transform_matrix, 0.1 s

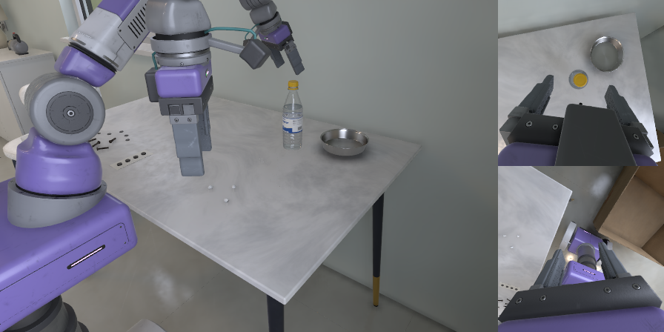R 314 216 302, 0 0 -100, 62 -79 0, 60. L 57 807 270, 17 43 -88, 92 -38 -1, 94. Camera 645 -51 510, -58 65 -48, 76 64 -5
right matrix: 0.788 0.616 -0.003 0.314 0.616 -0.788 0.000 0.216 -0.002 -0.002 -1.000 0.302; gripper: 0.060
left matrix: 0.342 0.923 0.174 0.057 0.815 -0.384 0.434 0.807 0.468 -0.006 -0.884 0.270; gripper: 0.094

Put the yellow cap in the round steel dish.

right matrix: 0.788 0.616 -0.003 0.314 0.616 -0.788 0.000 0.216 -0.003 -0.002 -1.000 0.302
left matrix: 0.341 0.924 0.175 0.057 0.815 -0.383 0.435 0.807 0.469 -0.006 -0.883 0.270; gripper: 0.056
